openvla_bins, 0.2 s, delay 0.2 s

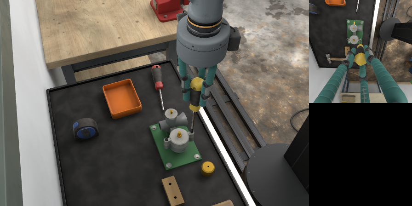R 99 -20 741, 4 62 78, 43 -72 55, 31. Base. Camera 1775, -2 -62 -78

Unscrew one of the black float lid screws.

128 126 127 130 166 176 2 128 128 128
